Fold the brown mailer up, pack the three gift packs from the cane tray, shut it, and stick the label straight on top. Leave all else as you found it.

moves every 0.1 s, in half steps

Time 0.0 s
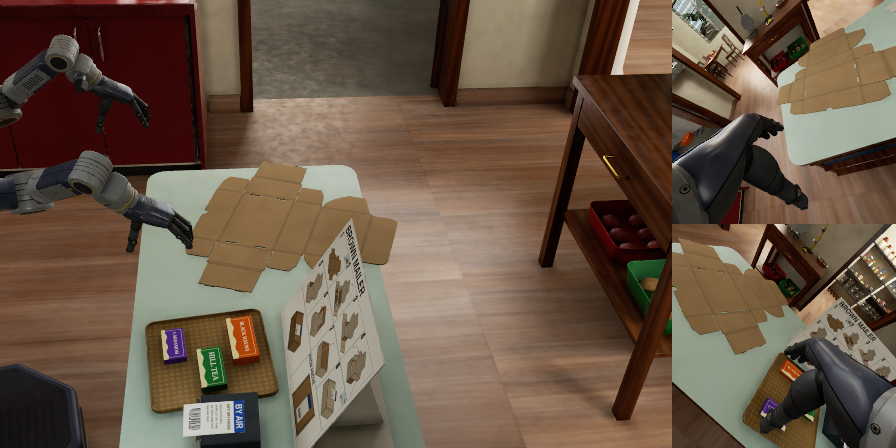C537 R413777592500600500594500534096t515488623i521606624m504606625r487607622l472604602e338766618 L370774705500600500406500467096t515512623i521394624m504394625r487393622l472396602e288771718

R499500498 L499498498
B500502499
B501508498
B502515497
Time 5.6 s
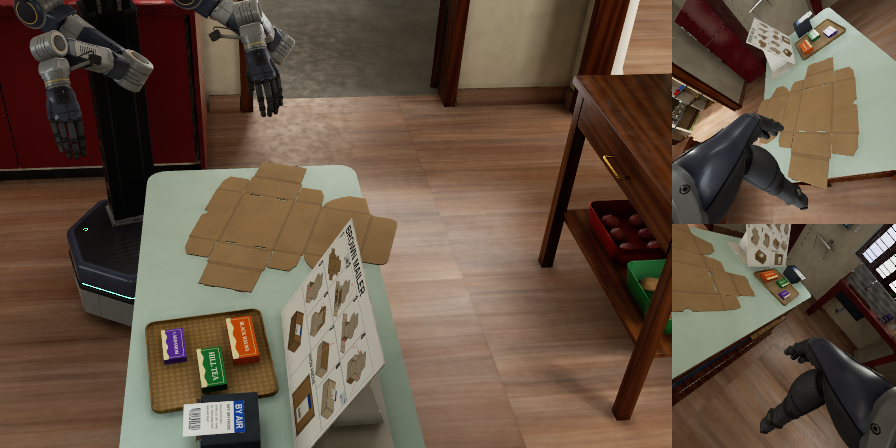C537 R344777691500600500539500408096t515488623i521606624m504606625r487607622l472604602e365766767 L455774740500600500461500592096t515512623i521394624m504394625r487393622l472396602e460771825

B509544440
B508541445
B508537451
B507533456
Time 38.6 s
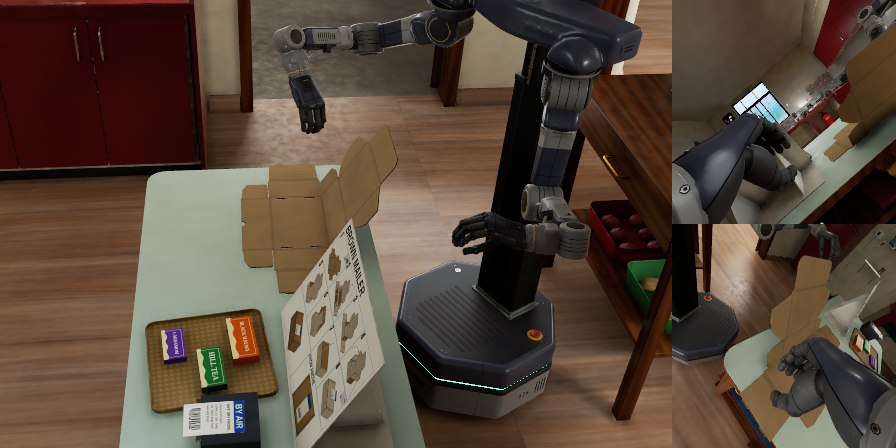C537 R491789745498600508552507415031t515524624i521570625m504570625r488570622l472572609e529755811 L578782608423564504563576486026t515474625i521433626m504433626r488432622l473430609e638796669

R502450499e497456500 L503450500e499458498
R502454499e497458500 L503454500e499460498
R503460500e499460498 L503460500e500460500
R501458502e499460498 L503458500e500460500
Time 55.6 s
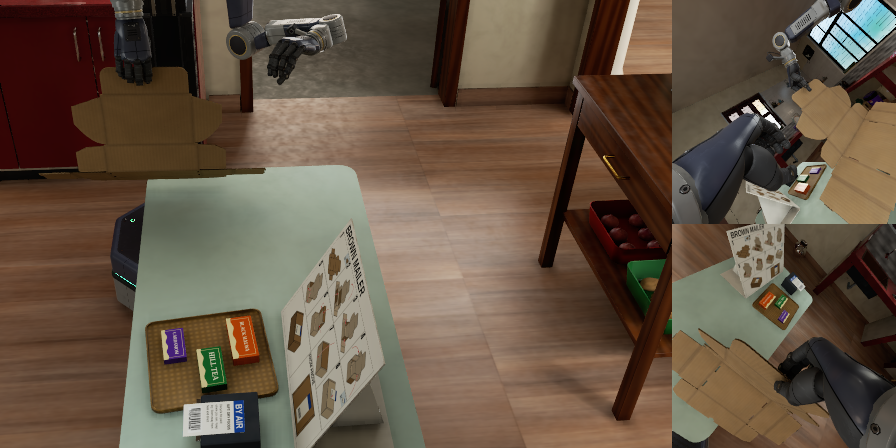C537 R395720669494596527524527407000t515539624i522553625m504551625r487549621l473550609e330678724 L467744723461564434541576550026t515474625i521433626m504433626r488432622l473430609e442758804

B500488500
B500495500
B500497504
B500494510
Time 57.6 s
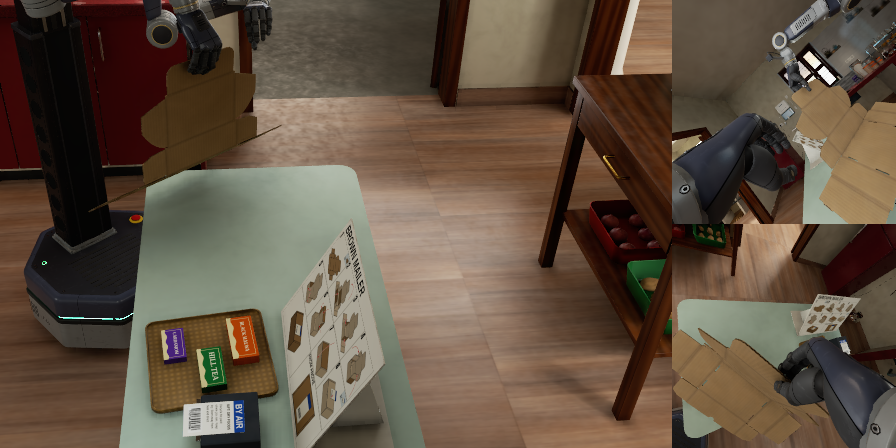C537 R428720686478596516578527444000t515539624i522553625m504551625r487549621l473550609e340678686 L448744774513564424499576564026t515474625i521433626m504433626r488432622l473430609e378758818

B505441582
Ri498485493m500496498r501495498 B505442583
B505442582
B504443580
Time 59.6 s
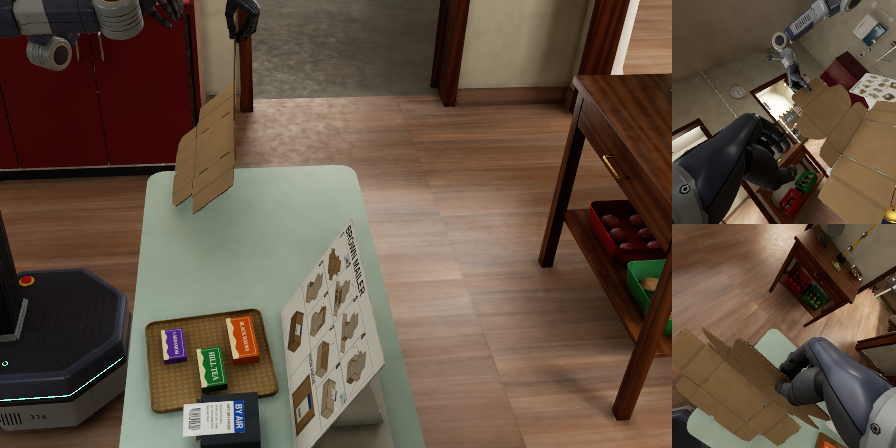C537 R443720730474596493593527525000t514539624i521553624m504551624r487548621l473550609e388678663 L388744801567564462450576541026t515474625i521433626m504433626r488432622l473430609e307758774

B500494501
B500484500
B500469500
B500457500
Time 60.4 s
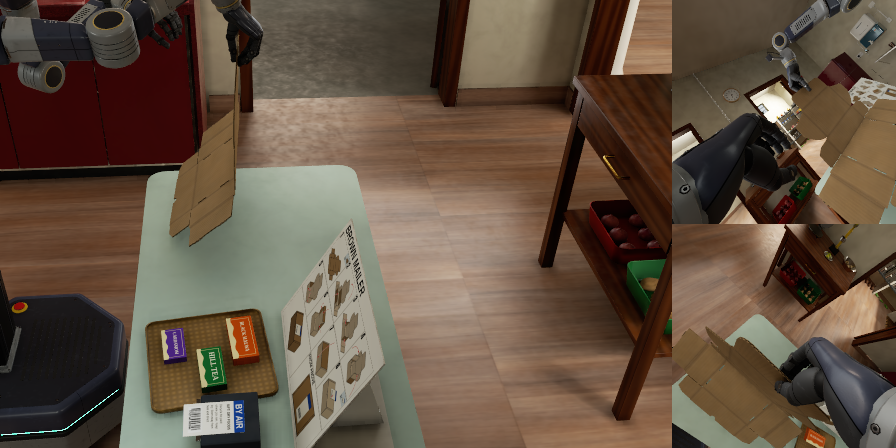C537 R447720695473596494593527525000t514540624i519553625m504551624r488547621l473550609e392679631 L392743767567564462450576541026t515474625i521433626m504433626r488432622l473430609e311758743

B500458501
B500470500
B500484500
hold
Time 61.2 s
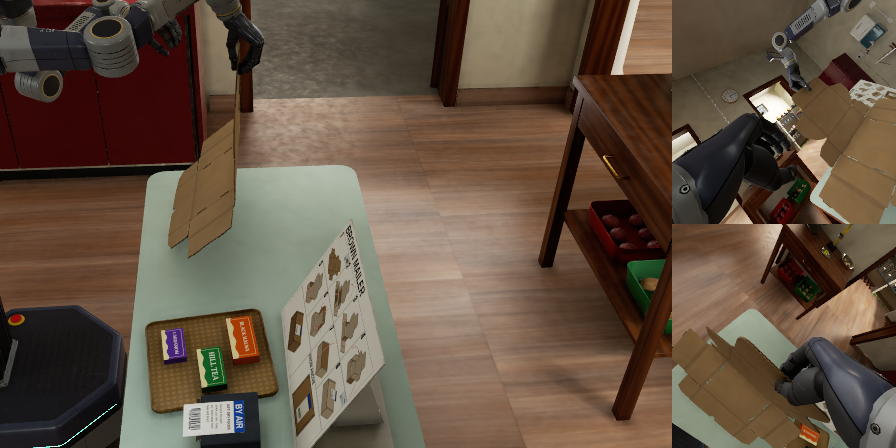C537 R448720687474596493593527525000t514540624i519553625m504551624r488547621l473550609e394678618 L393744758567564462450576541026t515474625i521433626m504433626r488432622l473430609e313758729

hold
hold
hold
hold
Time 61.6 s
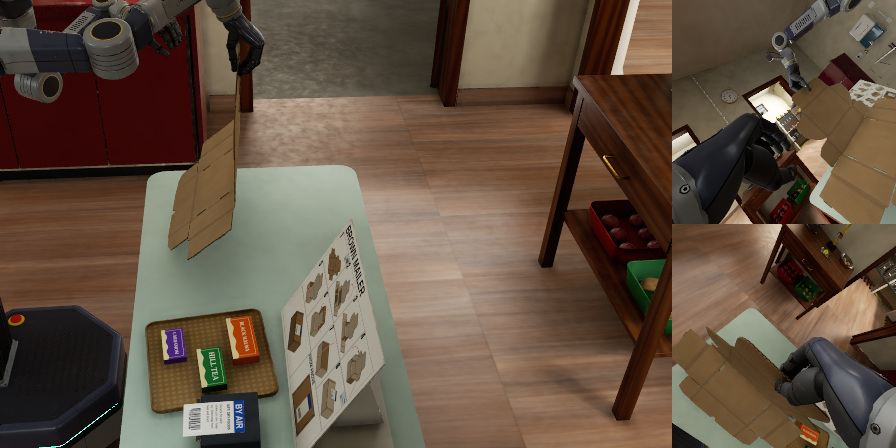C537 R448720686474596493593527525000t514540624i519553625m504551624r488547621l473550609e394678618 L393744757567564462450576541026t515474625i521433626m504433626r488432622l473430609e313758729

hold
R498500497 L498502497
R497510495e500512503 L498510497e501510502
R498522497e500524503 L498520497e501524502
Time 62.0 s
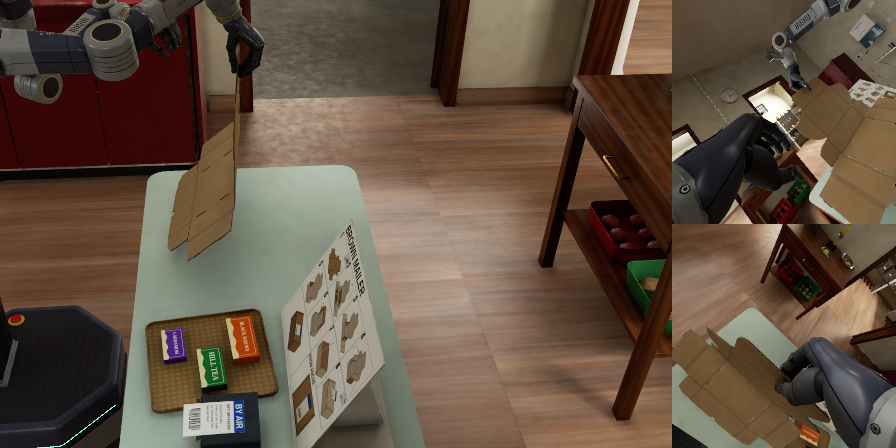C537 R448722686474596493593527525000t514540624i519553625m504551624r488547621l473550609e394679618 L393746757567564462450576541026t515474625i521433626m504433626r488432622l473430609e313759729

R499532498e501534504 L499532498e502536503
R499540498e500542503 L499542498e501540502
R496550498e501548502 L499550498e499542498
R496548498e501548502 L499548498e499540498
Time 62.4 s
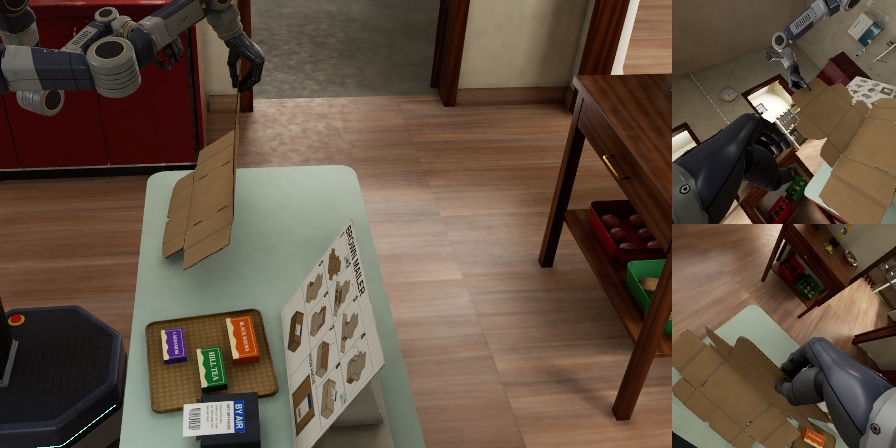C537 R448732686474596493593527525000t514540624i519553625m504551624r488547621l473550609e394689618 L394756757567564462450576541026t515474625i521433626m504433626r488432622l473430609e312767728

R498538497e500540503 L496538498e501538502
R498534497e500538503 L496534498e501538502
R496538498e500540503 L499536498e501538502
R496536498e500538503 L499536498e501538502
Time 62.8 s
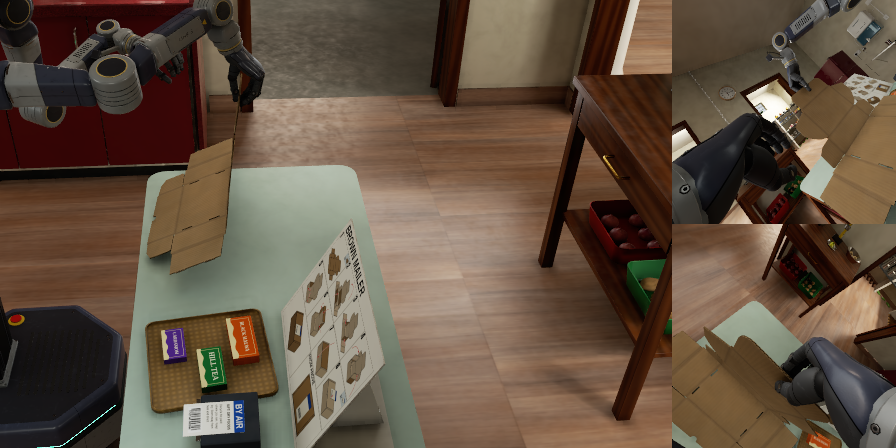C537 R448741686474596493593527525000t514540624i519554625m504551624r488547621l473550609e394698618 L393765757567564462450576541026t515474625i521433626m504433626r488432622l473430609e312776728

R498536497e500538503 L499536498e501538502
R498536497e500538503 L497536500e503538500
R499536498e501538504 L497536500e503538500
R497536500e501538504 L498536497e501538502
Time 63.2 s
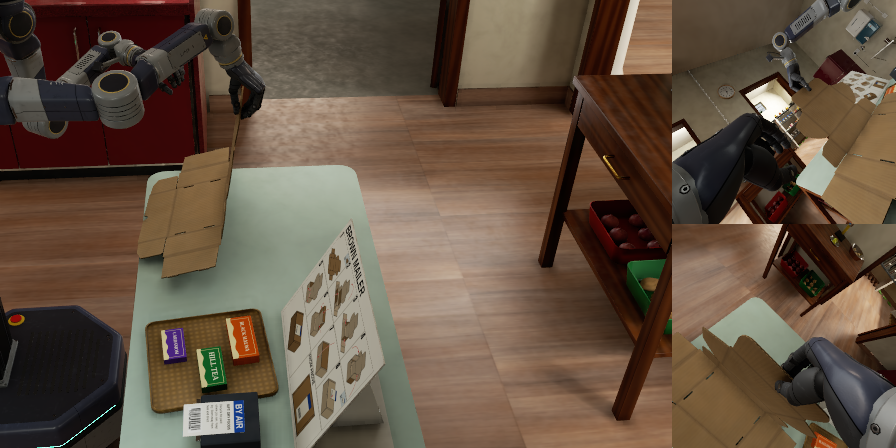C537 R449750686473596493593527525000t514540624i519554625m504551625r488547621l473550609e394706618 L393773757567564462450576541026t515474625i521433626m504433626r488432622l473430609e313784728

R496536498e500538503 L498536497e501538502
R498536497e500540503 L499536498e501538502
R499536498e500538503 L499536498e501538502
R497536500e501538504 L499536498e501538502
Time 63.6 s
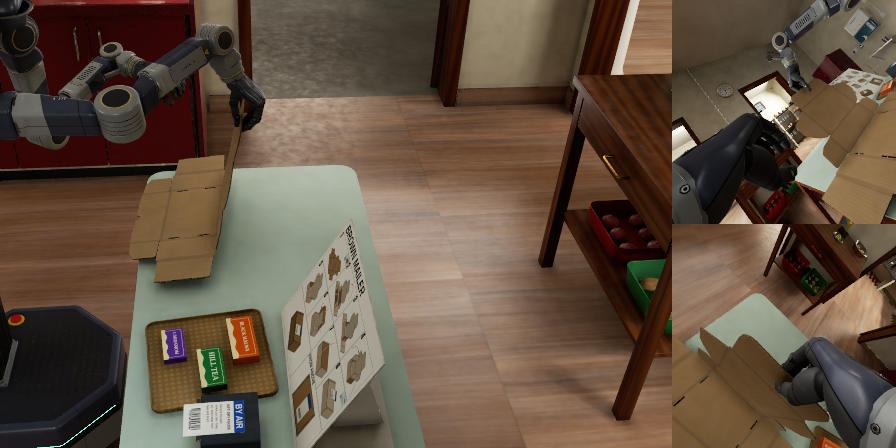C537 R448758686474596493593527525000t514540624i519554625m504551625r487548621l473550609e394715618 L393782757567564462450576541026t515474625i521433626m504433626r488432622l473430609e312793728

R496534498e500538503 L499534498e501538502
R496528498e500534503 L497528500e502538503
R499516498t503526488i500484493r501498499e499524506 L497516500e503530505
R499506498
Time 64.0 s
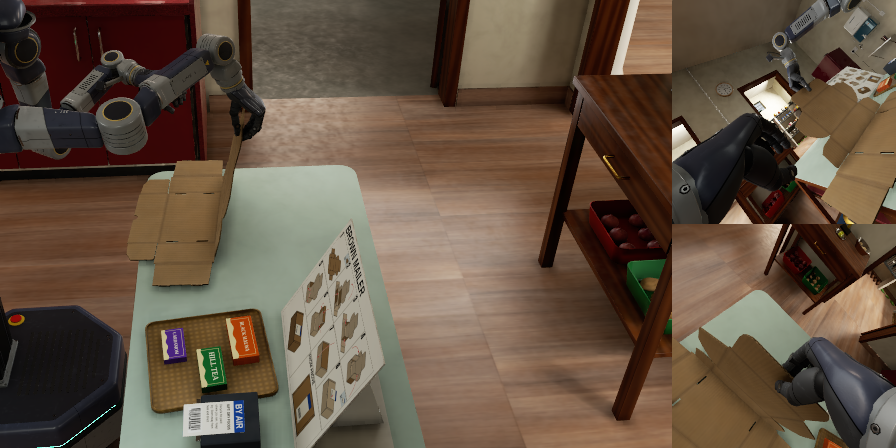C537 R448764686473596493593527525000t514540624i518554625m504552625r488548621l473550609e394722618 L393787757567564462450576541026t515474625i521433626m504433626r488432622l473430609e313801729

L498500497
hold
hold
Rt503524489i503484493 L499500496500502500500t500499500i500501500m500501500r500501500l500501500
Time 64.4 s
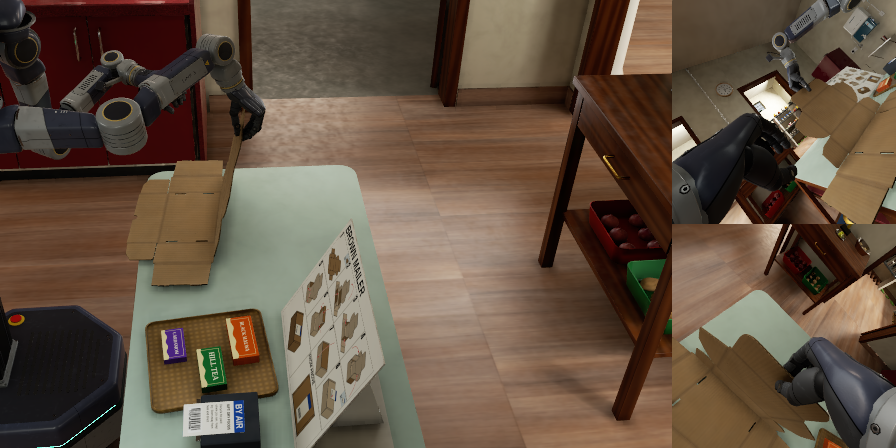C537 R448764686473596493593527525000t514540624i517554625m504552625r488548621l473550609e394722618 L393787757567564462450576541026t515474625i521433626m504433626r488432622l473430609e313801729

Rt501512496i502492497m500498499r500499499 L505504479507512500500t500490500i500506500m500506500r500505500l500505500
Rt499500500i498500500m500501500r500501500 L509508461513522501500t500490500
Rt498499500i496502500m500502500r500501500l500502500 L511508453516526501500t500495500i500506500m500506500r500505500l500505500
Rt499498500i498503500m500503500r500503500l500503500 L512508452516526501500t500498500r500506500l500506500
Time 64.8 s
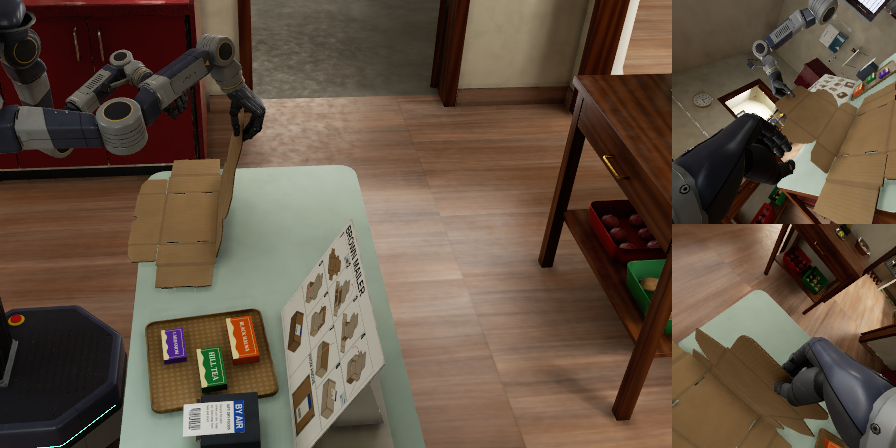C537 R448764686473596493593527525001t514538624i518555625m504553625r488550621l473551609e394722618 L396789749560568458457571556011t515466625i521440626m504439626r488438622l472436609e314801731

Rt500497500i499504500m500504500r500504500l500505500 L512510452516526501500t501492498i500505499m500503499
Rt500492500i499509500m500510500r500511500l499512500 L511508453516524501500t500498500i500503500m500503500
Rt501490500i501510500m500512500r500514500l499513500 L512508452516526501500t500492497i500505498m500503499
R497494495500502497500t501492500m500509500 L512508452516526501500t499502501i500500501m500501500
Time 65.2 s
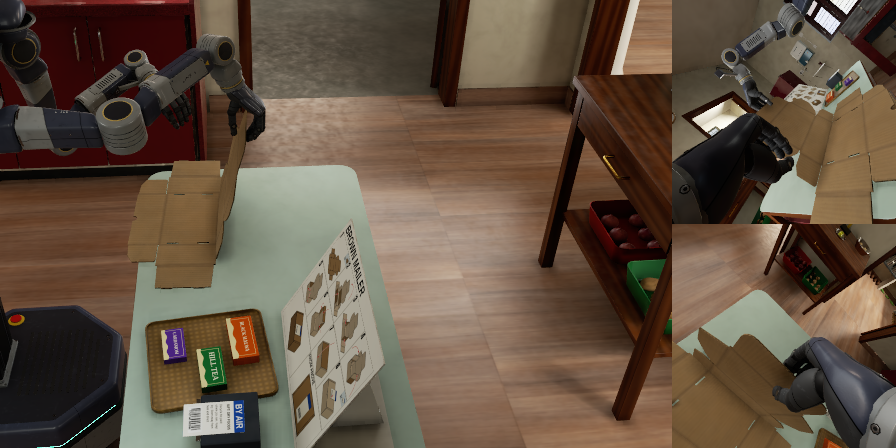C537 R448764686474596493593527525020t515530624i518565625m504564625r488563621l472564609e394722618 L399792738550574455469563571001t515460623i521445624m504443625r488442622l472440609e318800733

R495480479502518482500r500507500l501508500 L512508452516526501500i500499500
R494464457504532465500t500498500i503501500 L512508452516526501500
R492458434507526458500r500502500 L512508452516526501500
R492464417506516457500e480488396 L511508450516526501500
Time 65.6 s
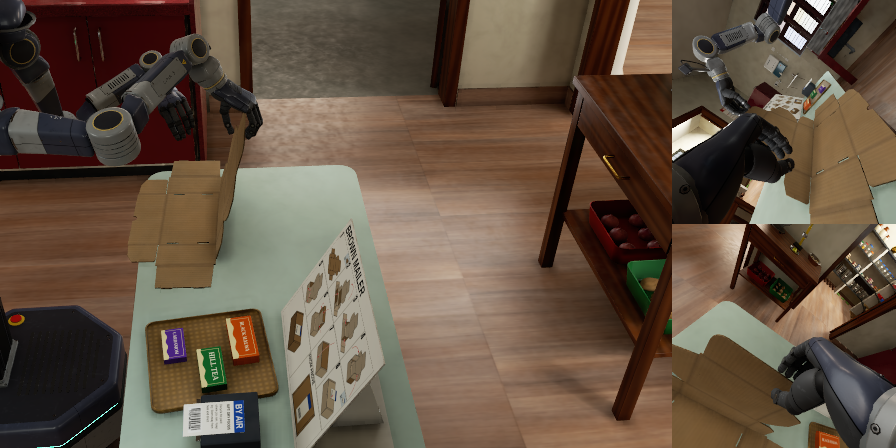C537 R449756675500600500600500508025t515527624i521567625m504567625r488567621l473570609e393720604 L401794728540580456484554583005t515463625i521443625m504443625r488442622l472440609e322798736

R487478403504506458500e468500383 L511508450516524501500
R480494396503496463500e455514379 L512508452516524501500
R470510403502492472500e446522386 L513510453514524502500
R456524418501488477500e438530397 L513514456511520502500
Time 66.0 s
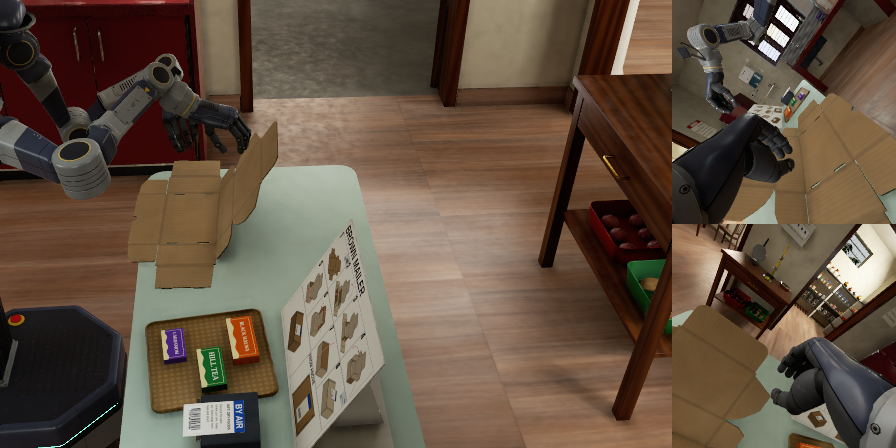C537 R445756654526596503596474510025t515527624i521567625m504567625r488568621l473570609e384722578 L404797717530586458500544590005t515463625i521443625m504443625r488442622l472440609e328797738

R436538445501484484500 L514520458507512500500
R419548472501480492500 L515524460504506499500
R408558492501478494500e448542448 L518530463
R402560501500476497500 L519532464
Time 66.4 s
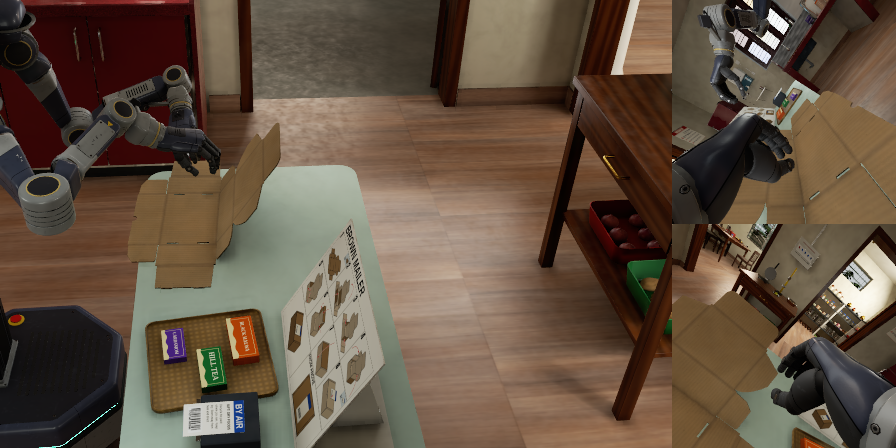C537 R427768648533594509591466524025t515527624i521567625m504567625r488568621l473570609e371731561 L409803708528587460504541591005t515463625i521443625m504443625r488442622l473440609e331796737

R401562502499476498500 L519532464
R402562501499476498500e442544463 L520530463
R402562501500476497500e434540466 L519532462
R408558502500478497500 L517530466
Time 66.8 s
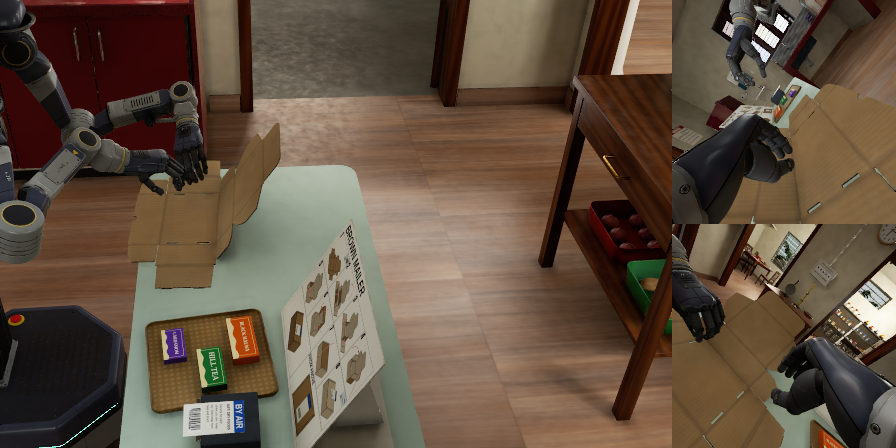C537 R406781648533593515584464540025t515527624i521567625m504567625r488568621l473570609e357741552 L414811700528587460504541591005t515463625i521443625m504443625r488442622l473440609e332796735

R444534504500486500500 L508518480
R482510503
hold
hold
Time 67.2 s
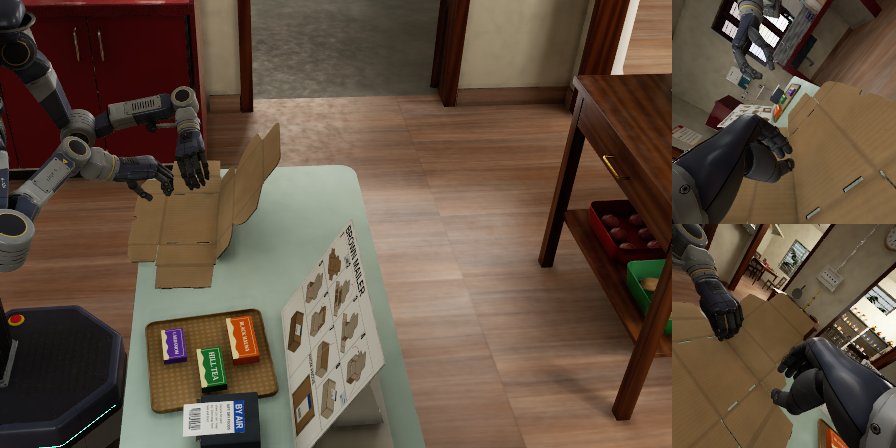C537 R401784649532593516583464544025t515527624i521567625m504567625r488568621l473570609e351745550 L414812698529587460503541591005t515463625i521443625m504443625r488442622l473440609e332796734

L498498501
R497498500
hold
L499496498
hold
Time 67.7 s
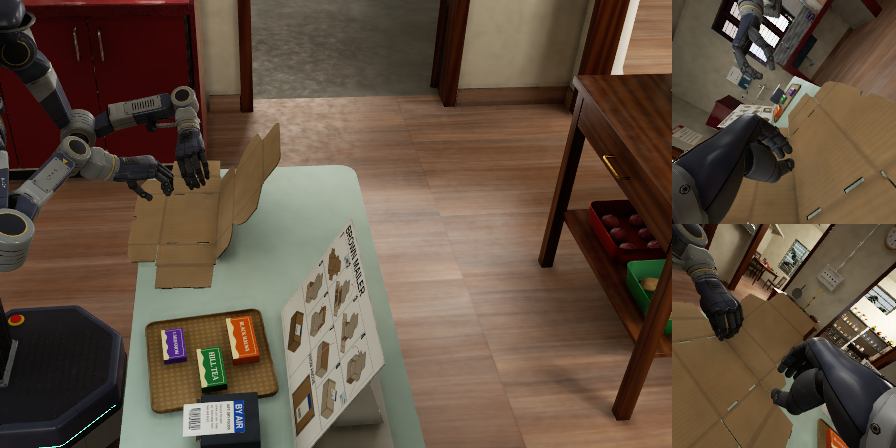C537 R401784649532593516583464544025t515527624i521567625m504567625r488568621l473570609e352745550 L414812698529587460503541591005t515463625i521443625m504443625r488442622l473440609e332796734

L498498501
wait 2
Rt500499500i500502501
Rt500491502i499511503m500493496r500495498l500499500
Rt500477502i497525502m501482478r501480485l503487495
Rt500469499i495531498m502479463r502474467l506472479
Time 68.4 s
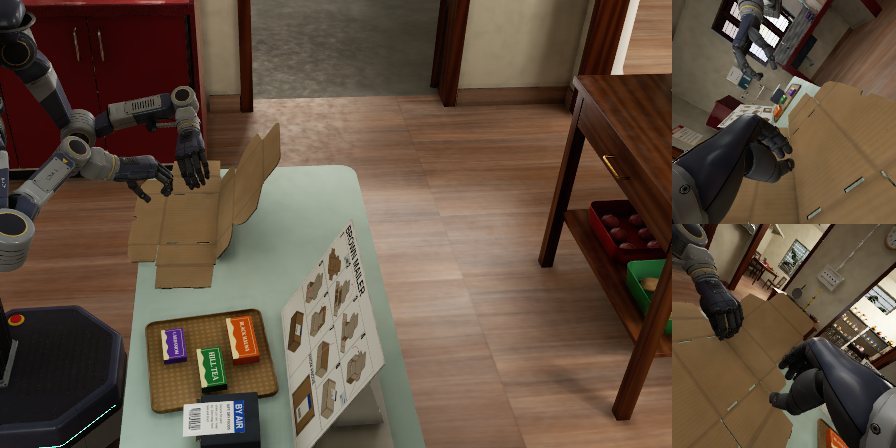C537 R401784649532593516583465544037t515517626i520580628m504557617r488559616l474566608e352745550 L414812698529587460503541591005t515463625i521443625m504443625r488442622l473440609e332796734

Rt500471497i495525496m502488461r502481458l506472462
Rm501495474r501492466l502485463
Rm500499489r500499480l500498476
Rm500499495l500500491
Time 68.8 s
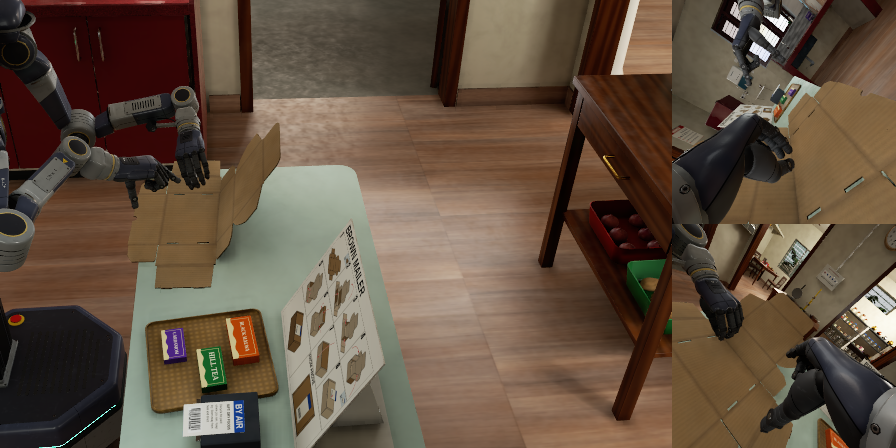C537 R401784649532593516583464544070t515488623i515603624m506544577r490539570l478539565e352745550 L414812698529587460503541591005t515463625i521443625m504443625r488442622l473440609e332796734

Ri500502499r500501496l501500498
Rl501500498
Rl500501497
hold
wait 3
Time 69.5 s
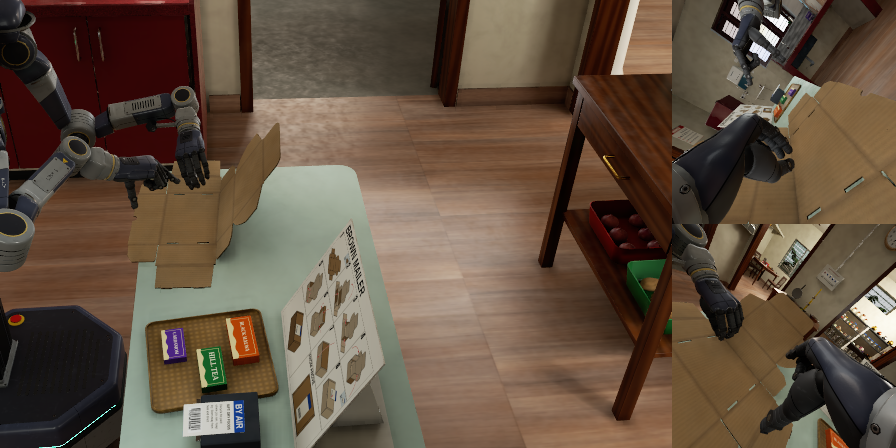C537 R401784649532593516583465544070t515488623i515601625m506543574r490540566l478539560e352745550 L414812698529587460503541591005t515463625i521443625m504443625r488442622l473440609e332796734

R485520513500504503500t500510501i500495500 L507524495
R473542527500508503500t500516501i500489500 L516548491500498500500
R470548534498510504500t500515498 L517550490
R471548531498510504500t500511493i500495498 L511542492499498498500
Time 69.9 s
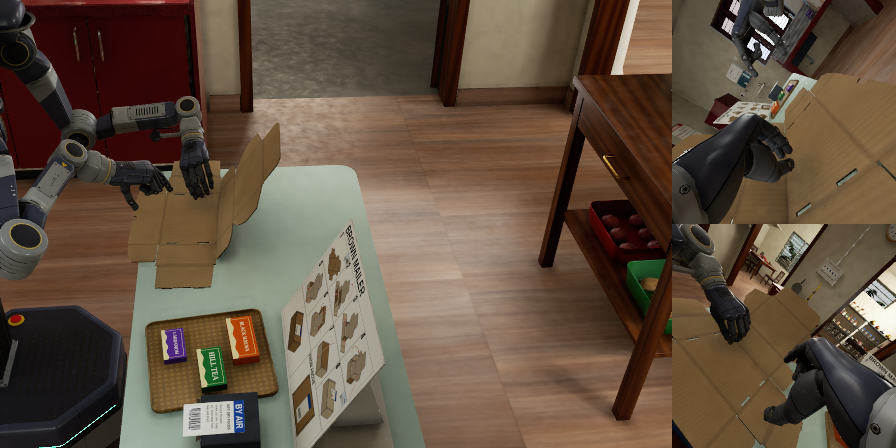C537 R397792653530594514586467540049t515503624i515590626m506543574r490540566l478539560e355756556 L417820697529587460503541591005t515463625i521443625m504443625r488442622l473440609e333796733

R469548529498510504500t501512485i500492487e521556546 L505532497
R468548531499510506500t501510485i501489482e521552549 L502524499500498500500
R469548532499510506500t500504491i501491485 L500520500
R471550531496510505500t500504496i500498494 L497524500t501503500
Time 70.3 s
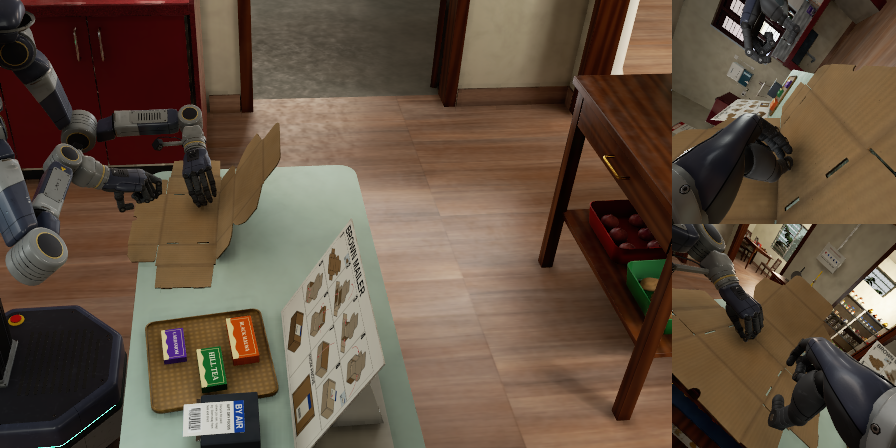C537 R390803660528595511590470533030t516515608i516578609m506543574r490540566l478539560e358769567 L419825697530586460502542591001t514459623i521443625m504443625r488442622l473440609e333796733

R472550530496510505500t500500501 L498522497t502506501
R474550529499510506500t500504500i500496499m500500499r500500498l501500499 Lt503509502
R472548530499510506500t500502499i500497499m501500500r500500499l501500500 Lt503512504
R472548530499510506500t500504498i500496498m500500499l500500499 Lt504514504
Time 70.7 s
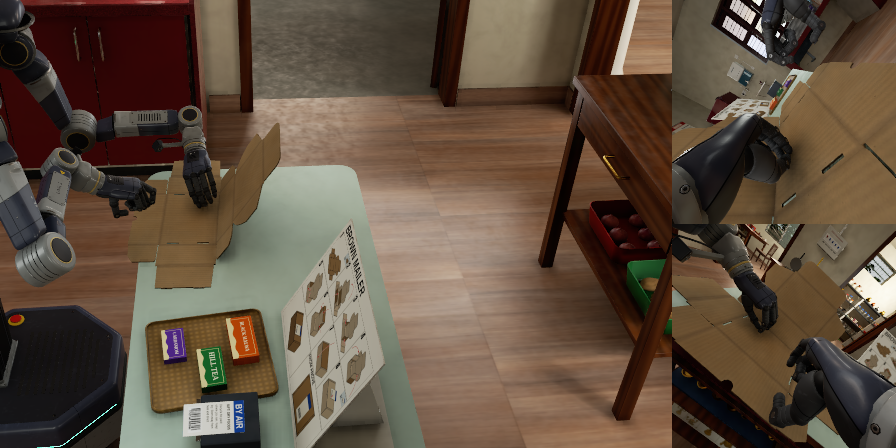C537 R383814667525597507593474526026t516518608i516575607m506544574r490540565l479539559e357780578 L419826697530586460502542591000t513456621i521443625m504443625r488442622l473440609e333796733

R471548528498508504500t501510497i502490497m500500497r500500498l500500497 Lt504515505
R474548526498508504500t500499500i500501501m500500501r500500501l500499500 Lt505517505
R490550517500506503500r500500501l500500501 Lt505518505
R506548505t500495501m500500502 L497518495t505519505
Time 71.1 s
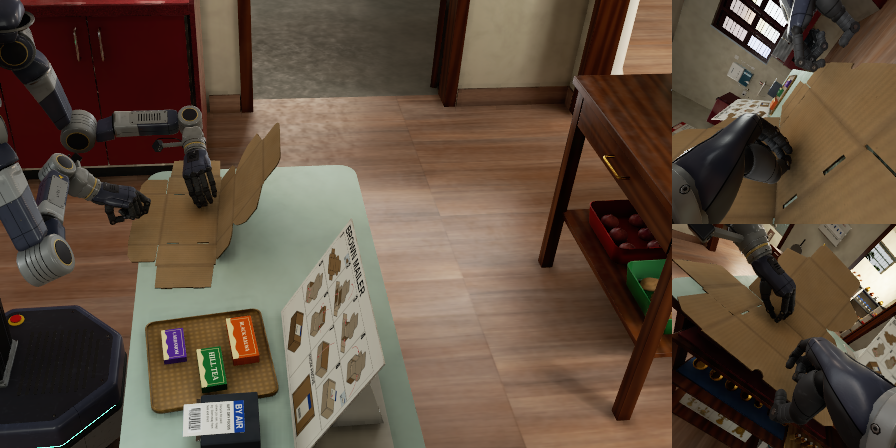C537 R379825672522597504595477521023t516520606i517574607m506543574r490540566l479539559e354787586 L419825697531586460502542591000t514457622i521443625m504443625r488442622l473440609e333796733

R517534500 Lt506520505
R522518499 Lt506521506
R523502501 Lt506522506
R518488502 Lt506523505
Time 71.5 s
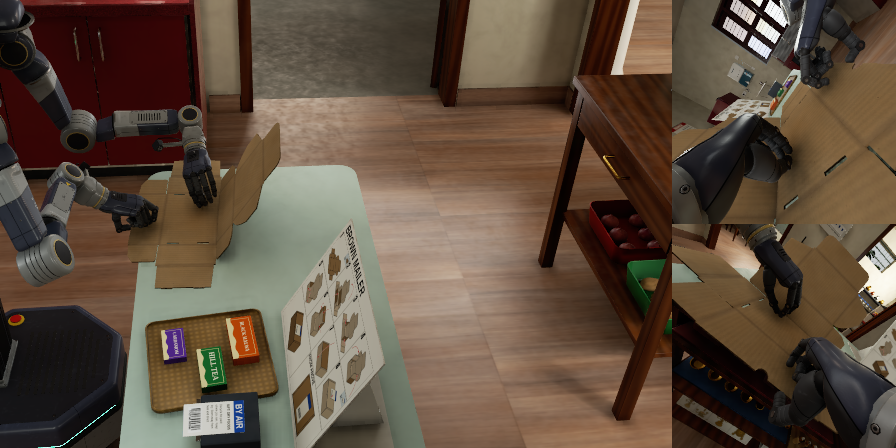C537 R383830672522597505595477521026t516519607i516575608m506543574r490540566l478539559e354787586 L419825697531586459502542591000t514458623i521443625m504443625r488442622l473440609e333796733

R517474500501500502500 Lt506524505
R520462500500500503500 Lt507525504
R528454502500500503500e510496507 Lt507526504
R535452504500500503500t500503498e514494510 Lt508526504
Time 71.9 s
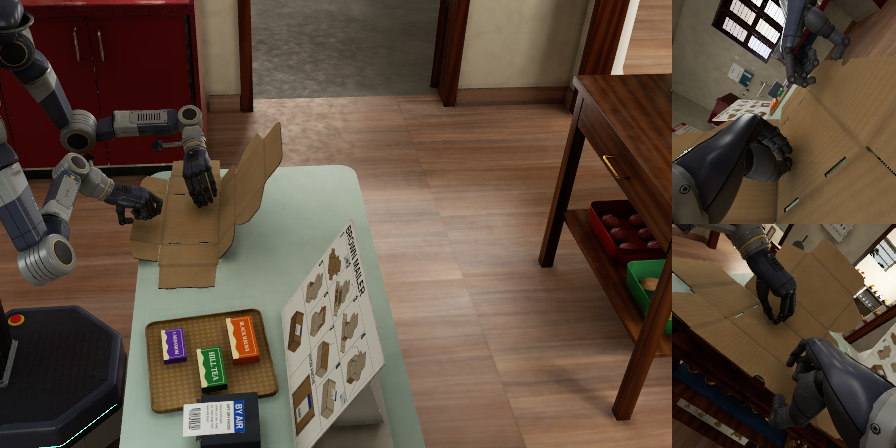C537 R386823672520598505596480521028t516516608i516575608m506543574r490540566l478539559e355786586 L419825696531586460502542591003t512461623i521443625m504443625r488442622l473440609e333796733

R547454503 Lt510526504
R555458505t501504497 Lt512525504
R561470506500502497500t501504497 Lt514524504
R568486505501502494500t502504498 Lt516523504
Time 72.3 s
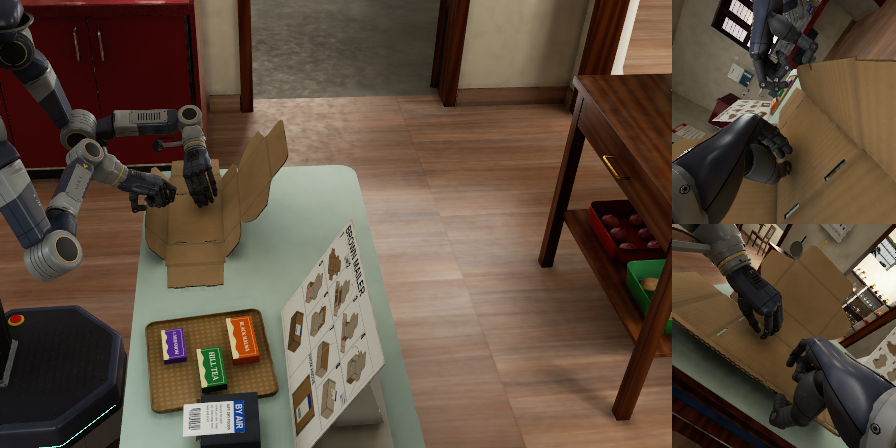C537 R396814673519598504596480521027t515518606i516575608m506543574r490540566l478539559e358785588 L419824696532586460503542591007t509465624i521443625m504443625r488442622l472440609e333796733

R571504506501500492500 Lt517522503
R568514505502500489500t502502499e515488497 Lt518521503
R557516504502500486500t501501499 Lt519521503
R544518500502500486500 Lt520522503
